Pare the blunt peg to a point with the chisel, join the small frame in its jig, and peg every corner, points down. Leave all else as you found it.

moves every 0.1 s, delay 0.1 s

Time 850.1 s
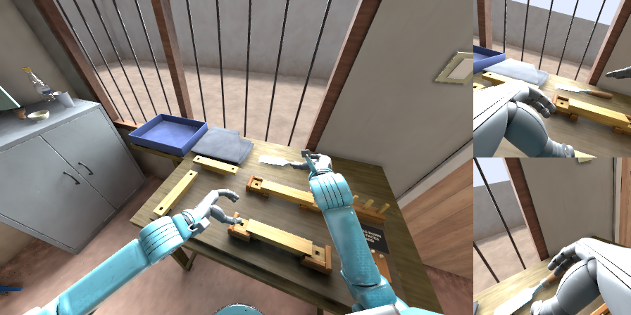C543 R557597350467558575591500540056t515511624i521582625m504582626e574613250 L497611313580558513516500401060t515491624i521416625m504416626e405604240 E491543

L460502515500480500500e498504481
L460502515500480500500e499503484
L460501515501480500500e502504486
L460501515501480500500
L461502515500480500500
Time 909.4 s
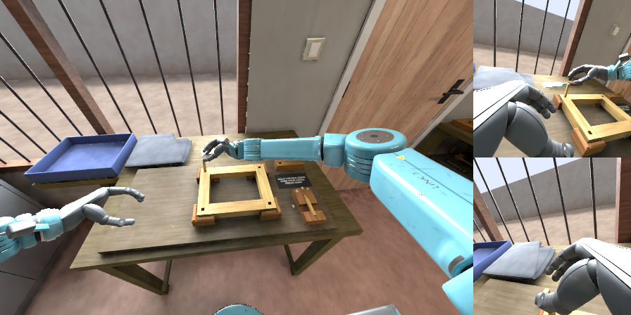C543 R469604367420560492491500600032t515523624i521571625m504570625e570555311 L430598305581558508510500401056t515489624i521418626m504418626e364536222 E491543

R495496502500500495500
hold
hold
R500500500
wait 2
Rt515506500i500512501m500505502
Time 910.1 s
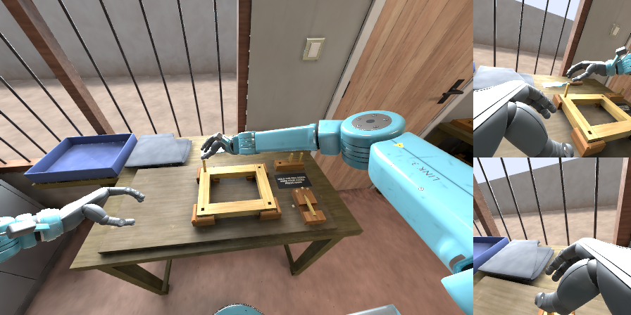C543 R467602368424564492491501600032t515523624i521571625m504570625e565546313 L430598305581558508510500401056t515489624i521418626m504418626e364536222 E491543

Rt539524493i502538496m500523504
Rt550544478i504559482m500557496
Rt536558462i504553477m500571479
Rt503560455i503535477
Rt490540469i502516486m500527480
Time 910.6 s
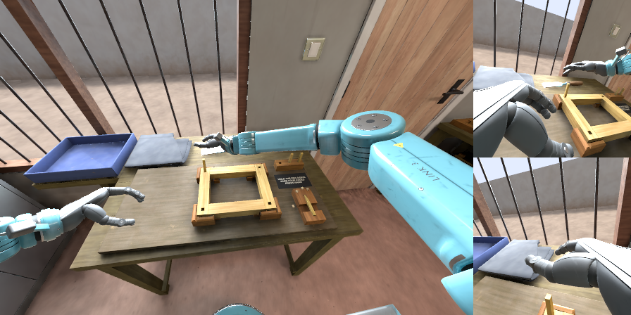C543 R467602368424564492491501600048t568563606i525627612m504625623e565546313 L430598305581558508510500401056t515489624i521418626m504418626e364536222 E491543

Rt490519484i500504496m500506495
Rt495503498i497489510m500493506
Rt497487509i491460526m500453521
Rt489472514i491429527m501410503
Rt478459509i495422513m502409464
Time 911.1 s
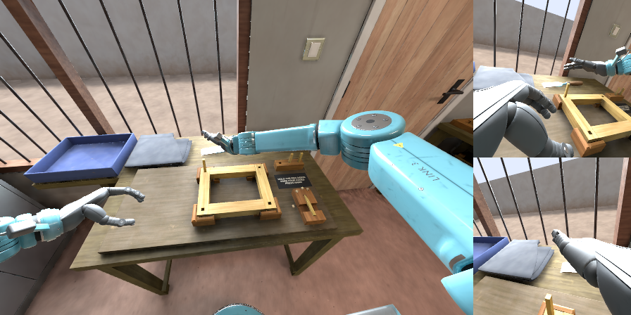C543 R467602368424564492491501600017t557599579i522628612m504635617e565546313 L430598305581558508510500401056t515489624i521418626m504418626e364536222 E491543

Rt468455498i499449502m502444453
hold
Rt486483494i500496499
Rt494495497i500497499m500499494
R500501499t498498498m500500495
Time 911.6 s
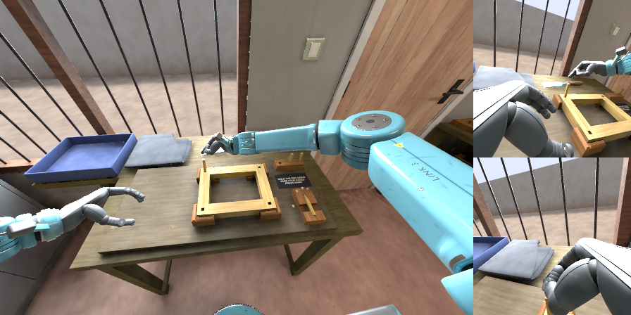C543 R467602368424564492491501600000t524546584i517554626m506544580e565546313 L430598305581558508510500401056t515489624i521418626m504418626e364536222 E491543

R502507496t498498498i500496499m500500496
R503513492
R503513494
R502509498
R500505500
